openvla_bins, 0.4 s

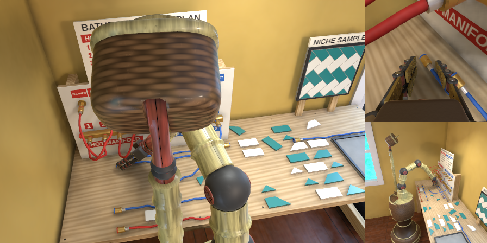R -274 190 1403, -67 44 60, 35 -52 78, 45. Base. Camera 1057, -3 -78 -62

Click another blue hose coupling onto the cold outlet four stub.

119 134 136 128 130 129 87 128 128 128
